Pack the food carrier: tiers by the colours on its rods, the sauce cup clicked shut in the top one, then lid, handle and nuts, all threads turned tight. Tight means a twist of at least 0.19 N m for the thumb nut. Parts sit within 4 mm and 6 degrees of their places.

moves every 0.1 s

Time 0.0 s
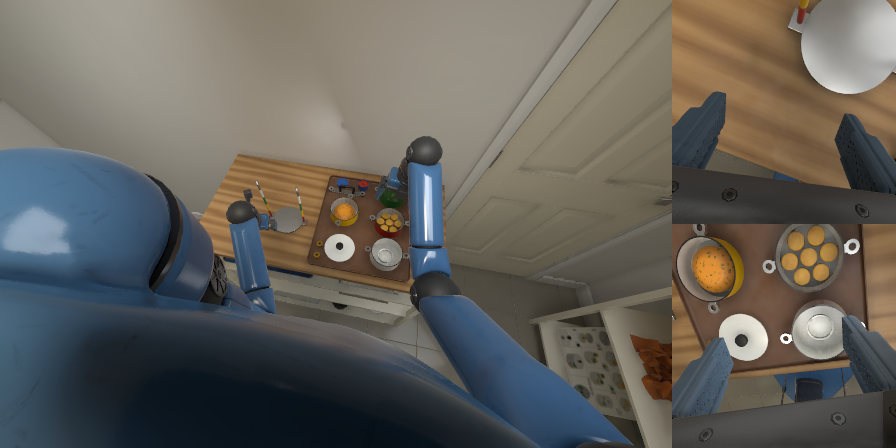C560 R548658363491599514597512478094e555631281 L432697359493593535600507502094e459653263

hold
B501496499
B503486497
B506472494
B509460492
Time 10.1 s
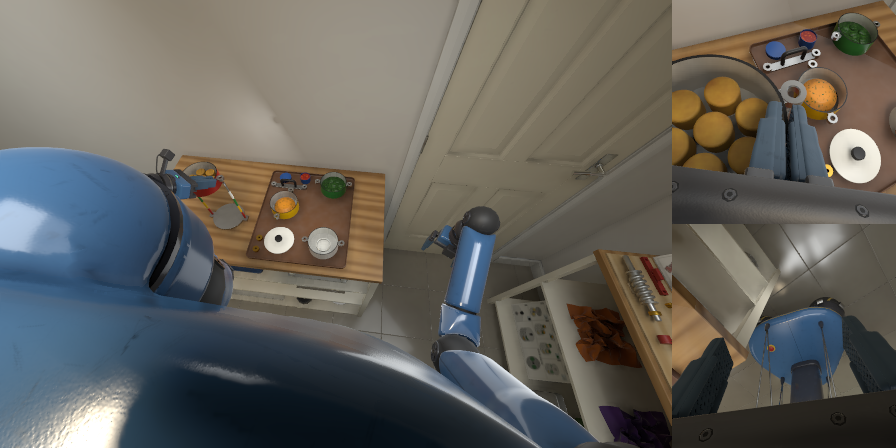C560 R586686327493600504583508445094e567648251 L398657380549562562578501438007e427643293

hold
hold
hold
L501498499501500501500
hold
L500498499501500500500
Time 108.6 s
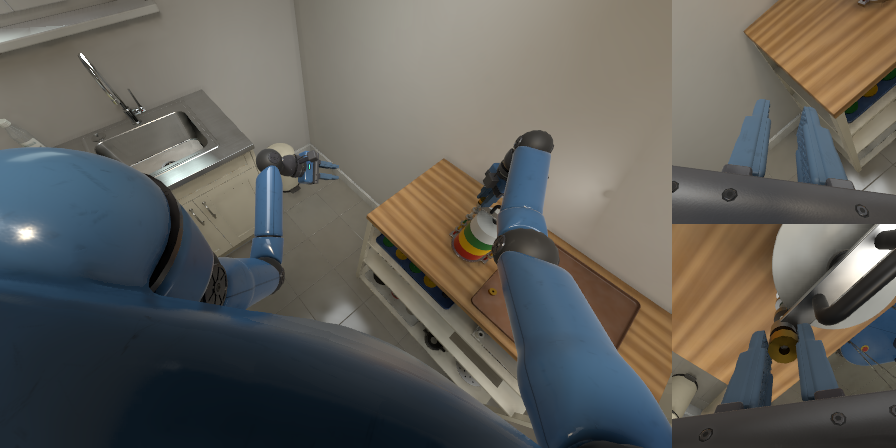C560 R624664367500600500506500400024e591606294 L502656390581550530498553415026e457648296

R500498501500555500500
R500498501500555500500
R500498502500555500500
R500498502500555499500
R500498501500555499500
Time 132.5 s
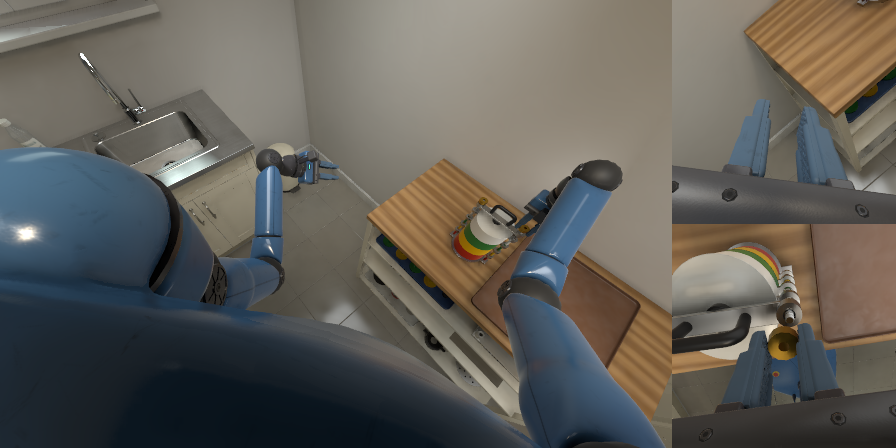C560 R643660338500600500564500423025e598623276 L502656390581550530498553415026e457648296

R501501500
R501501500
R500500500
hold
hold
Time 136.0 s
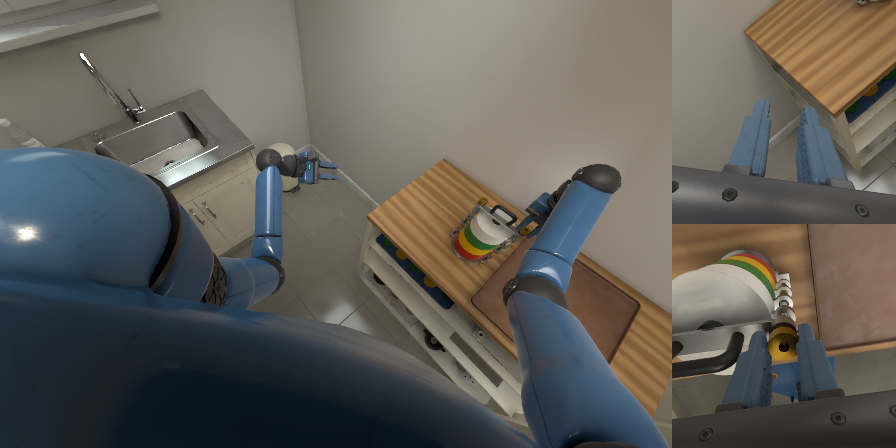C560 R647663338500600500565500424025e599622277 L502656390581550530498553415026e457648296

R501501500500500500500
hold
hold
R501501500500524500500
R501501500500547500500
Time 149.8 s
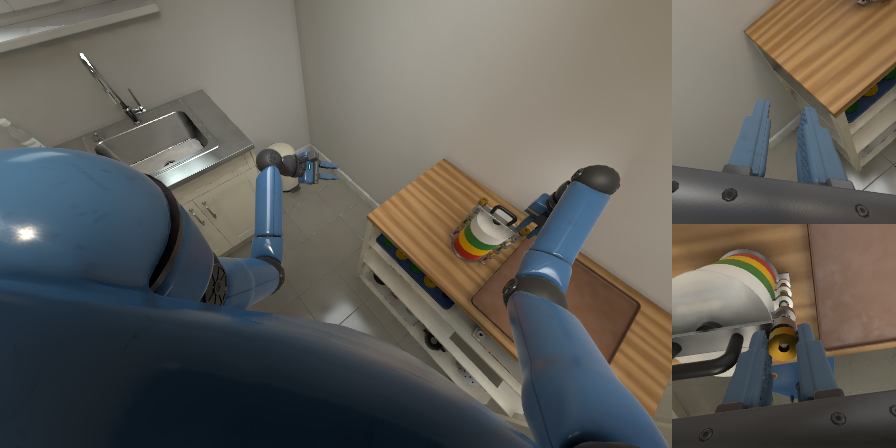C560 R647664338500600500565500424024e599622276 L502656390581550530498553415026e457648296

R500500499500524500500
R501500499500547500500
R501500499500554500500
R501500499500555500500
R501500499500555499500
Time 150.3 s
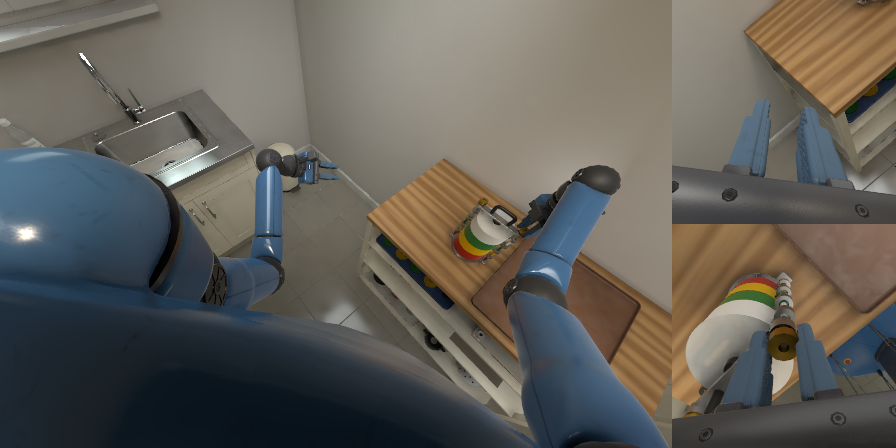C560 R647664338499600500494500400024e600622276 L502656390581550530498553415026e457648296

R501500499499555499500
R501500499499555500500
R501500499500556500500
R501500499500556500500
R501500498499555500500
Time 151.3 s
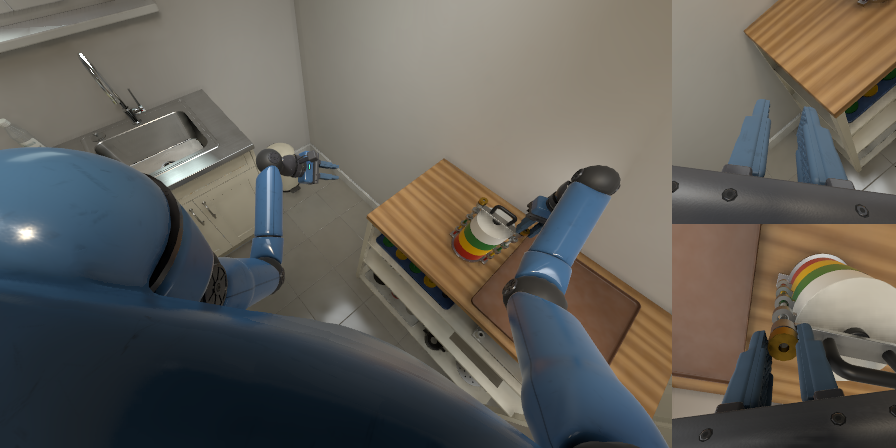C560 R647664338500600500416500555024e599622276 L502656390581550530498553415026e457648296

R500500499499555500500
R500500499499555500500
R500500499499555500500
R500500499499555499500
R500500499499555499500
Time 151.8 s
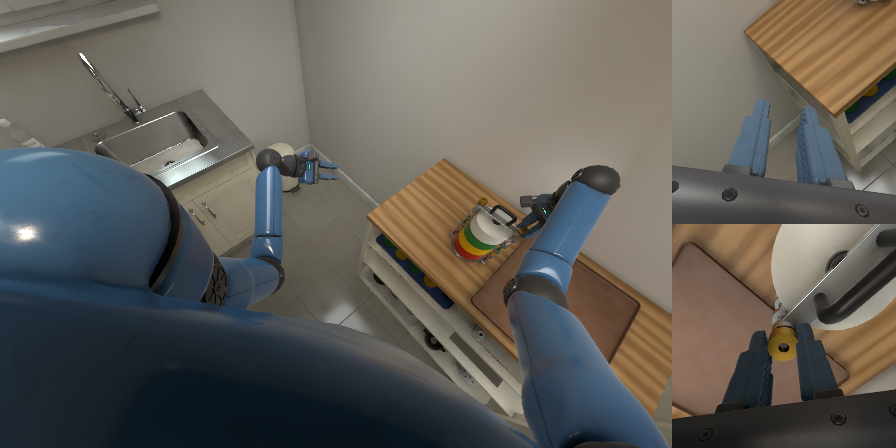C560 R647664338499600500495500600024e599622276 L502656390581550530498553415026e457648296

R500500499500555500500
R500500499500555500500
R500500499500555500500
R500500499500555500500
R500500499499555500500
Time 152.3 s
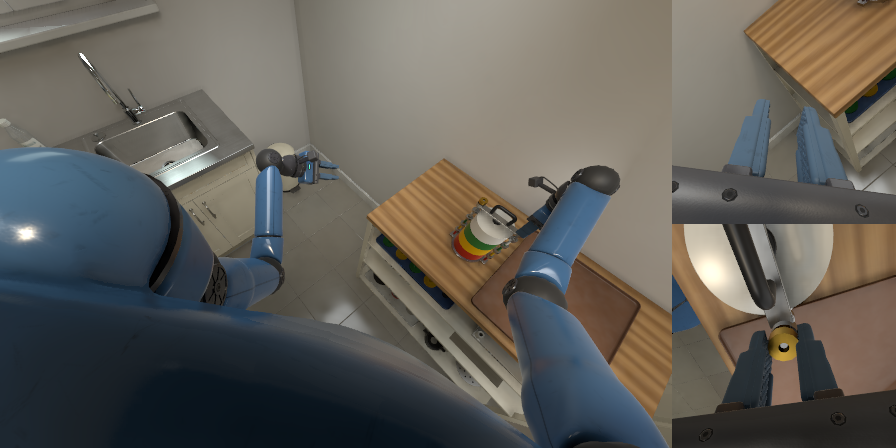C560 R647664338500600500584500554024e599622276 L502656390581550530498553415026e457648296

R500500499499555500500
R500500499500554500500
R500500499500551500510
R500500499500532500506
R500500499500507500500
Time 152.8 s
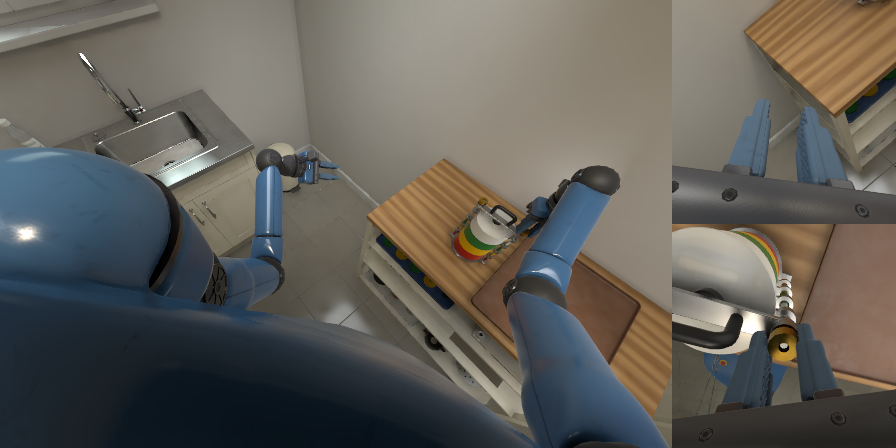C560 R647664338500600500591500458024e599622276 L502656390581550530498553415026e457648296

R500500499500479500500
R500500499500456500500
R500499500500447500500
R500499500500445500500
R500499500500445500500
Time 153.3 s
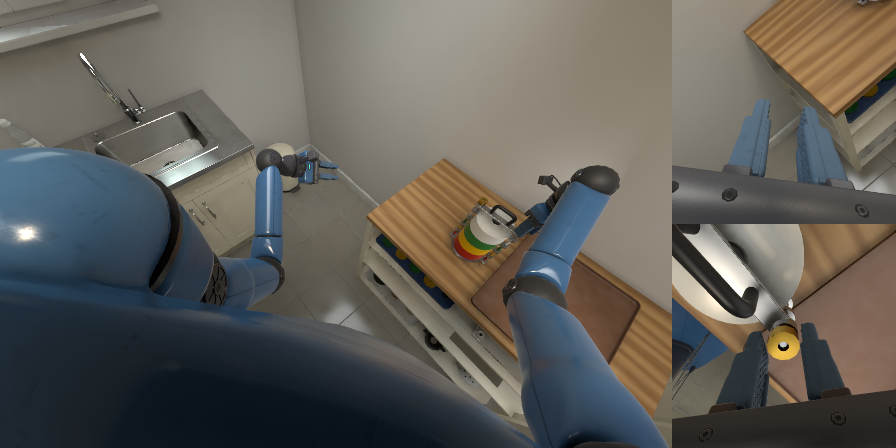C560 R647664338500600499595500531030e599622276 L502656390581550530498553415026e457648296

R500500500500445500500
R500500500500445500500
R500500500500446501500
R500499500500446501500
R500499500500445500500
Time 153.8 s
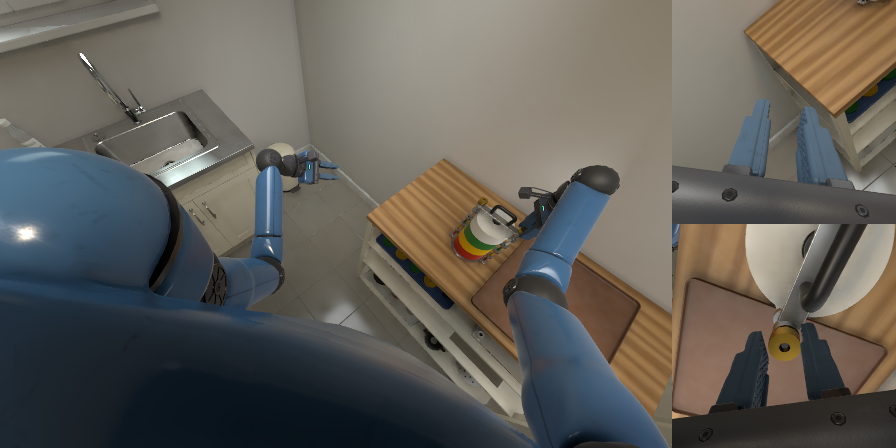C560 R647664338500600499521501598030e599622276 L502656390581550530498553415026e457648296

R500500500500445500500
R500500500500445501500
R500499500500445501500
R500499499501445500500
R500500499501445500500
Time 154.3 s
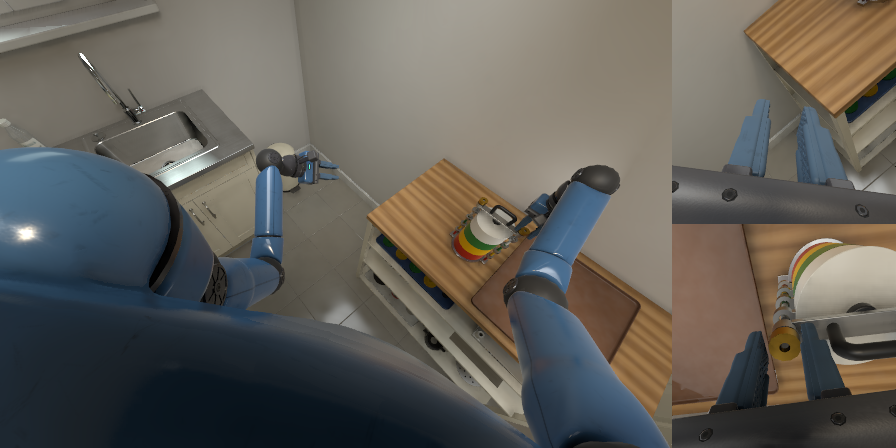C560 R647664338500600500425500566030e599622276 L502656390581550530498553415026e457648296

R500500500500446500500
R500500500500446500500
R499500500500445500500
R499500500500445500500
R500499500500445500500
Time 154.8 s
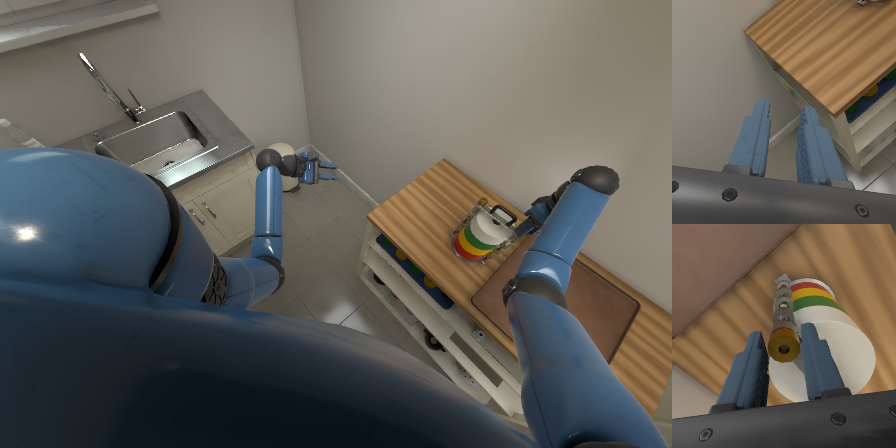C560 R647665338500600500405500469030e599622276 L502656390581550530498553415026e457648296

R500499499500446500500
R500499499500445500500
R500500500500445500500
R500500500500445500500
R500500500500445500500
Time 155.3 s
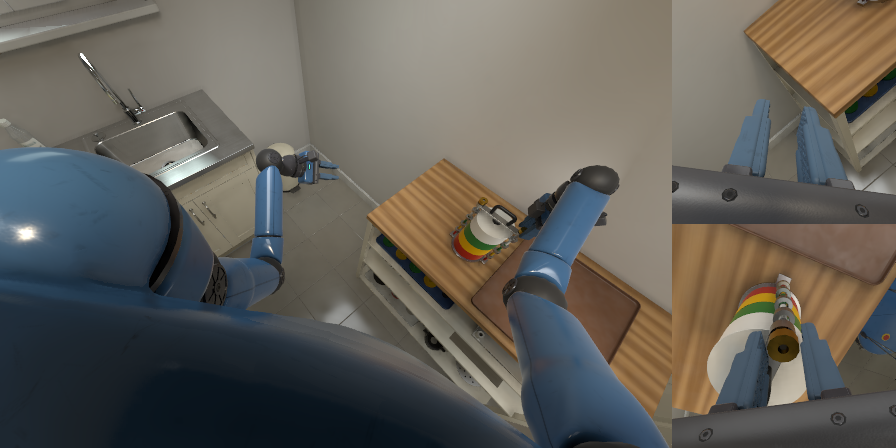C560 R647664338500600500479500402030e599622276 L502656390581550530498553415026e457648296

R500500500500445501500
R500499500500446501500
R500499499500450500470
R500500499500468500500
hold
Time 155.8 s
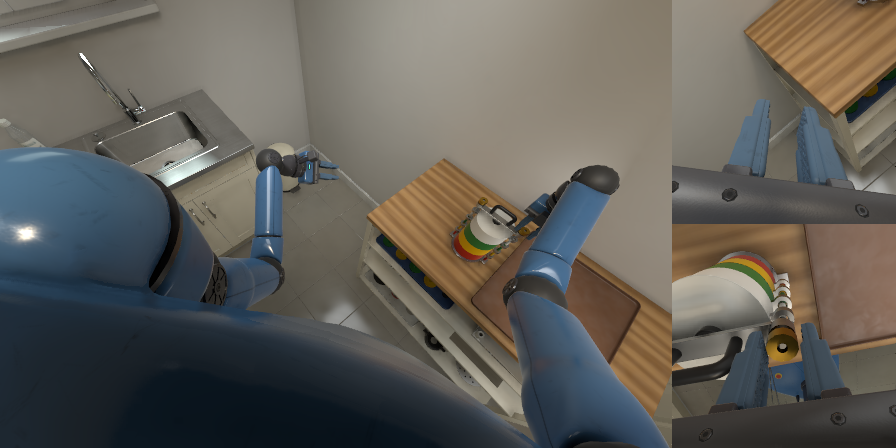C560 R647665338500600499564499423030e599622276 L502656390581550530498553415026e457648296

R500499500501498500500
hold
hold
hold
hold
R500499499500524500500
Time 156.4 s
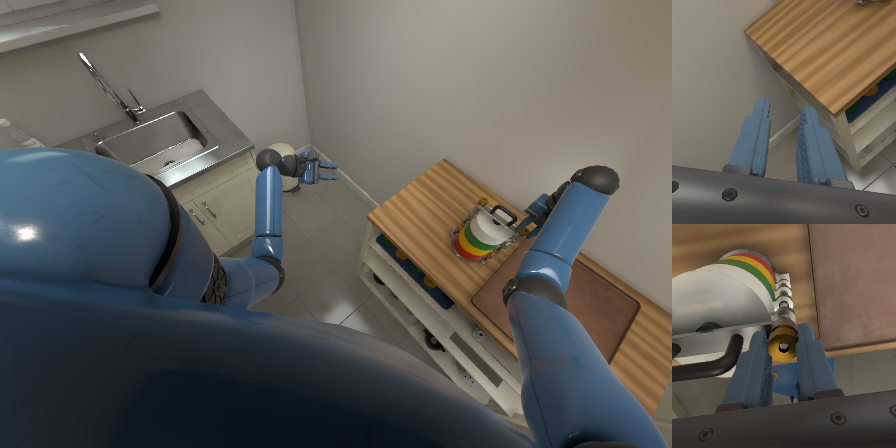C560 R647665338500600500561500421024e599622276 L502656390581550530498553415026e457648296

R500499499500547500500
R501499499500554500500
R501499499500554500500
R501499499499555499500
R501499499499555499500
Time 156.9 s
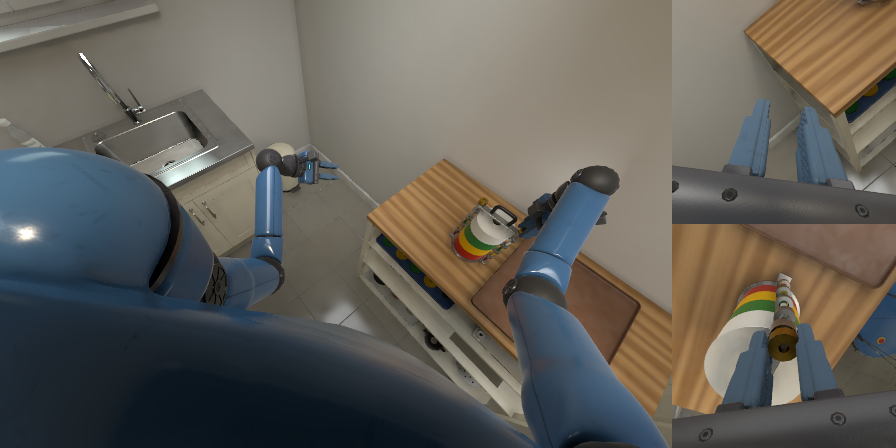C560 R647665338500600500464500407024e599622276 L502656390581550530498553415026e457648296

R501499499500555500500
R501499499500555500500
R501499499499555500500
R500499499499555500500
R500499499499555500500
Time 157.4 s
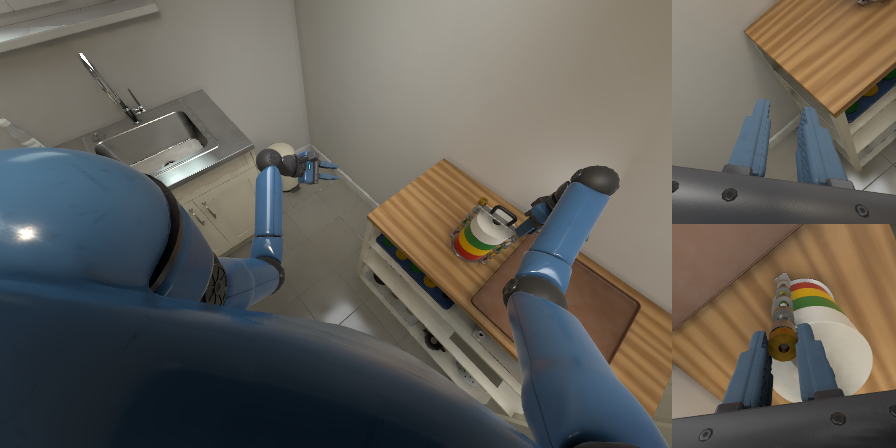C560 R647665338500600500403500475024e599622276 L502656390581550530498553415026e457648296

R500499498499555500500
R500499498499555500500
R500499498499555500500
R500500499500555499500
R500500499500555499500
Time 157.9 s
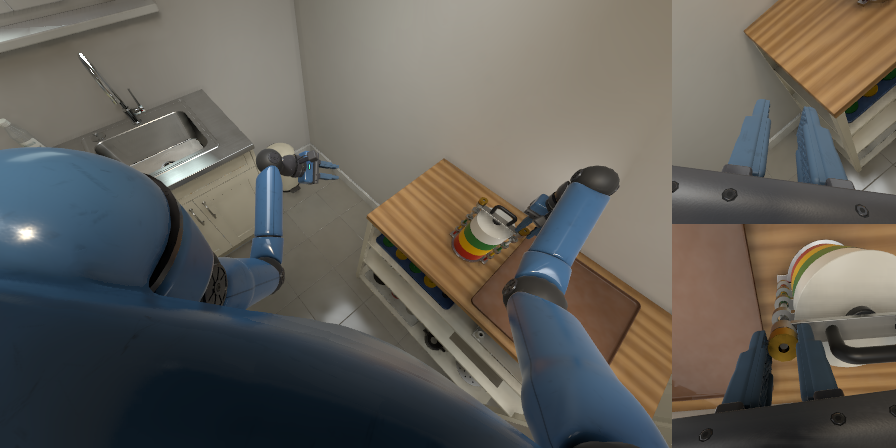C560 R647665338500600500438500578024e599622276 L502656390581550530498553415026e457648296

R500500499499555500500
R500500499499554500500
R500500499499554500500
R500500499499555500500
R500500499499555499500
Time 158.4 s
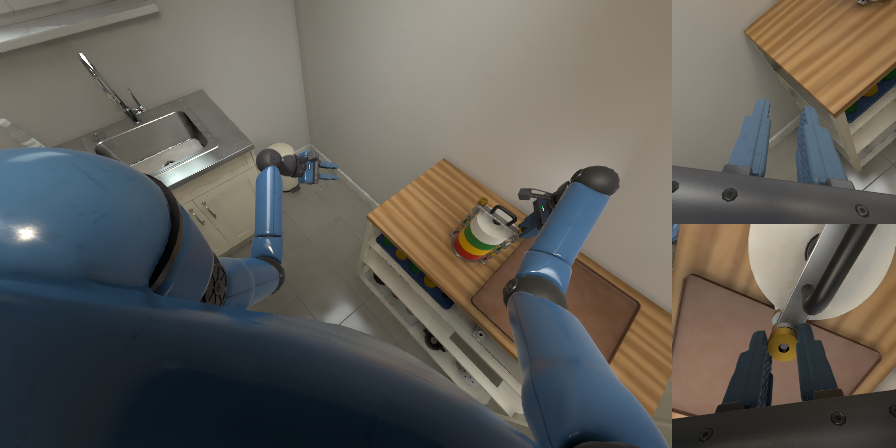C560 R647665338500600500536500593024e599622276 L502656390581550530498553415026e457648296

R500500499499555499500
R500500499500555500500
R500500499500555500500
R500500499500555500500
R500500499500555500500
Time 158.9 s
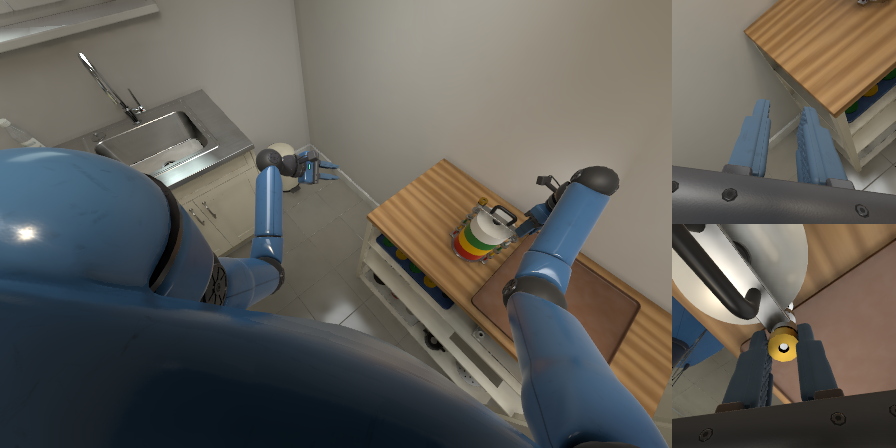C560 R647665338500600500599500515024e599622276 L502656390581550530498553415026e457648296

R500500499499555500500
R500500499499551500510
R500500499500531500506
R500500499500507500500
R500500499500479500500
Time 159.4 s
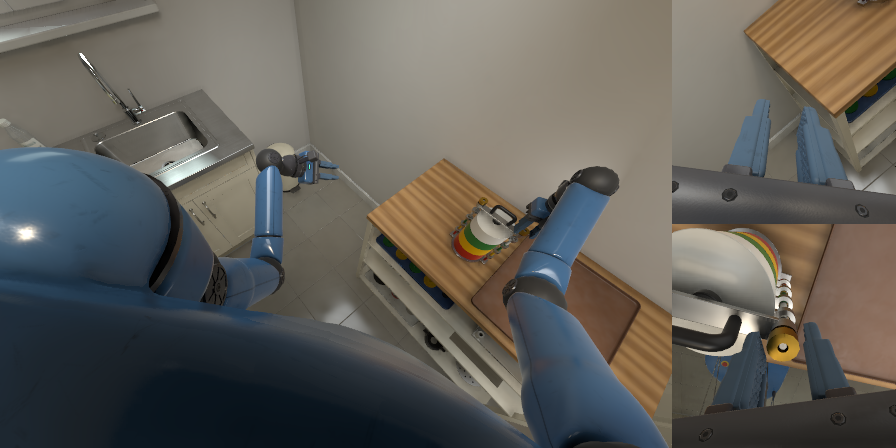C560 R647665338500600500593500463034e599622276 L502656390581550530498553415026e457648296

R500499500500456500500
R500499500500447500500
R500499500500446500500
R500499500500445500500
R500500500500445500500
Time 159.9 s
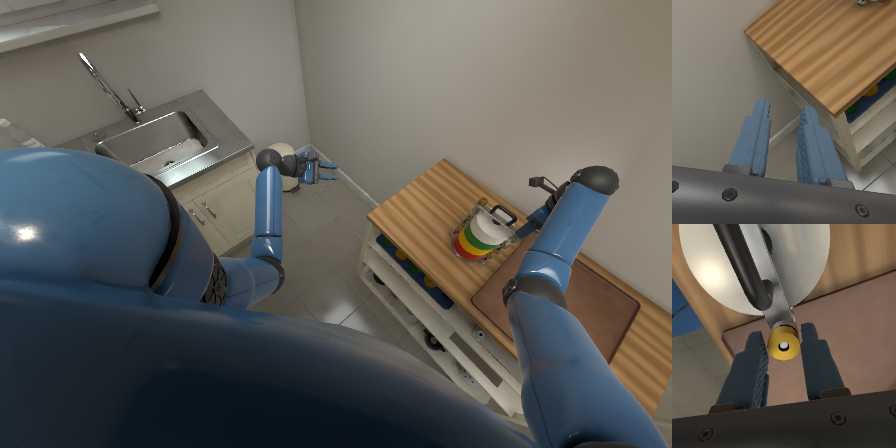C560 R647665338500600499586500550030e599622276 L502656390581550530498553415026e457648296

R500500500500445500500
R500500500500445501500
R500499500500446501500
R500499500500446500500
R500500500500445500500
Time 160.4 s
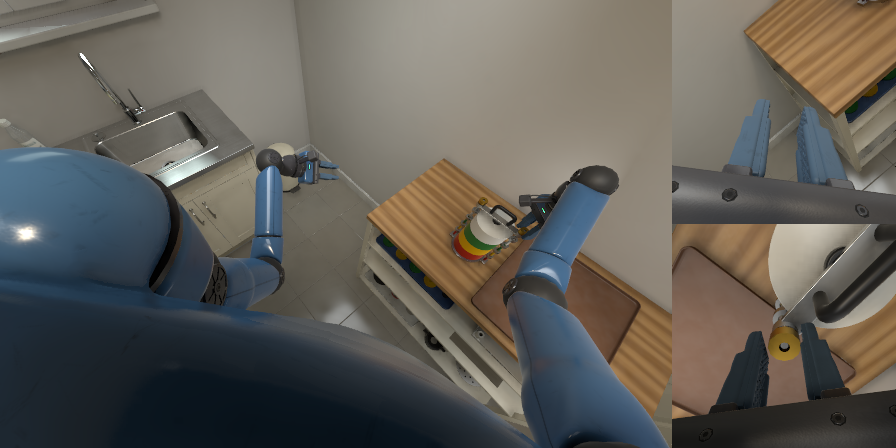C560 R647665338500600499489501599030e599622276 L502656390581550530498553415026e457648296

R499500499500445501500
R500499499500445501500
R500500500500445500500
R500500500501445500500
R500500500500446500500
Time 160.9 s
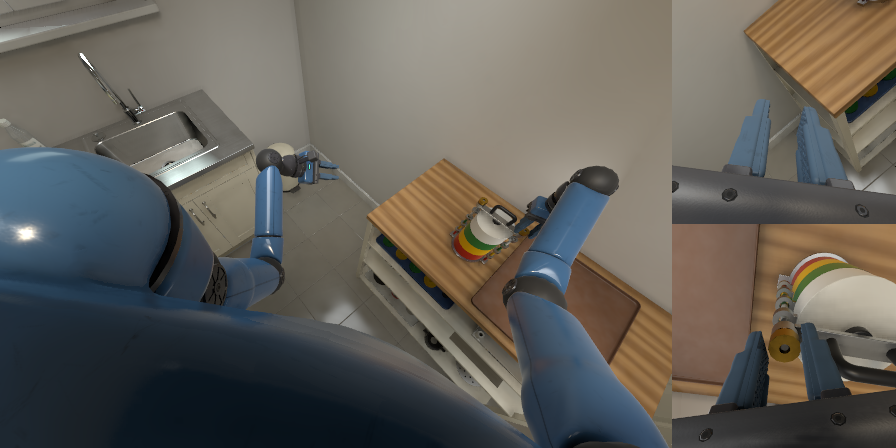C560 R647665338500600500409500541030e599622276 L502656390581550530498553415026e457648296

R500499500500446500500
R499499500500445500500
R500500499500445500500
R500500499500445501500
R500499500500445501500
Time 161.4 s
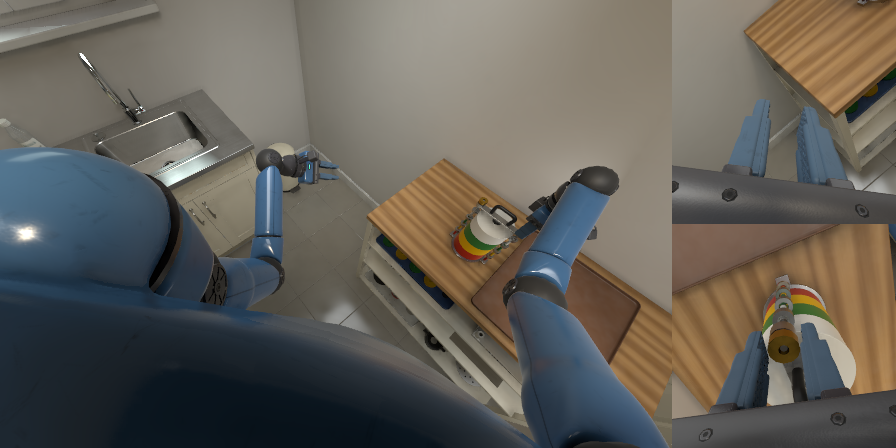C560 R647665338499600499419499441030e599622276 L502656390581550530498553415026e457648296

R500499500500445500500
R500500500500445500500
R500500500500445500500
R500499500501445500500
R500500500501445500500
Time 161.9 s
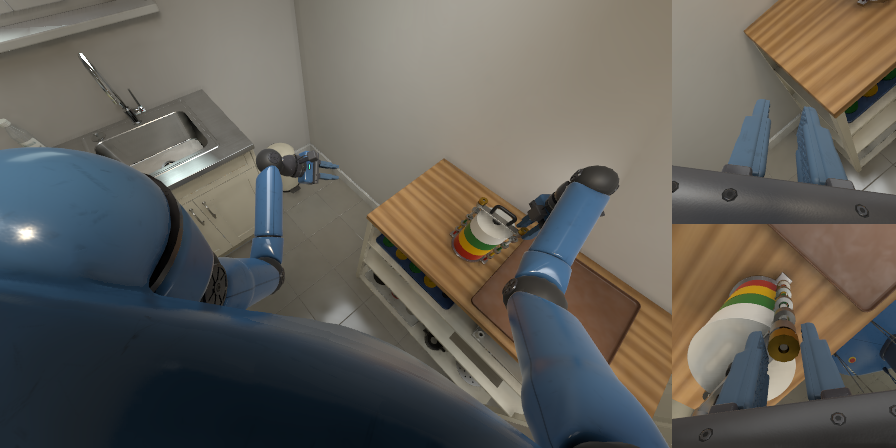C560 R647665338500600500511500401030e599622276 L502656390581550530498553415026e457648296

R500500499500446500500
R500500499500449500470
R500499500500468500500
R500500500500489500500
R500499499
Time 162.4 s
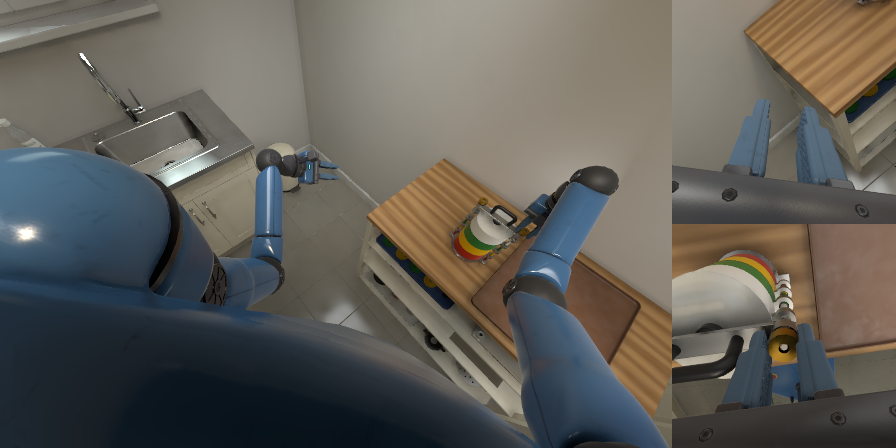C560 R647665338500600500565500424024e599622276 L502656390581550530498553415026e457648296

hold
hold
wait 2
R500499499500523500500
R500499499500547500500
R500499499500554500500
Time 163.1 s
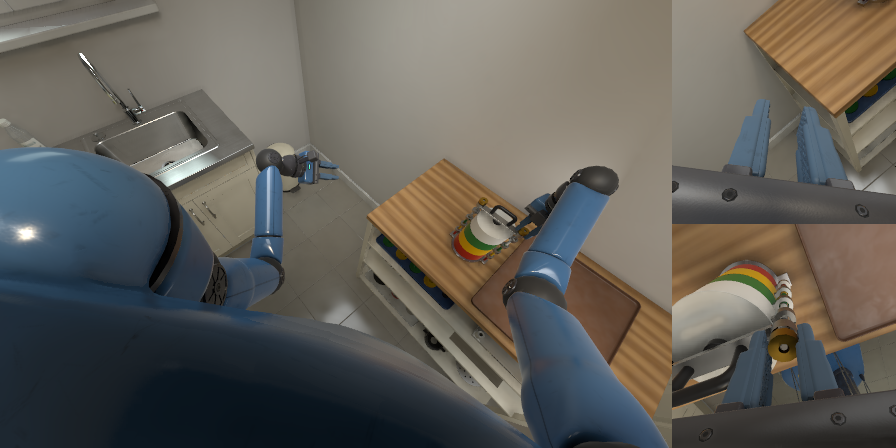C560 R647665338500600500535500406024e599622276 L502656390581550530498553415026e457648296

R500499499500554500500
R500499499500555500500
R500499499500555500500
R500499499500555500500
R500499499499555500500
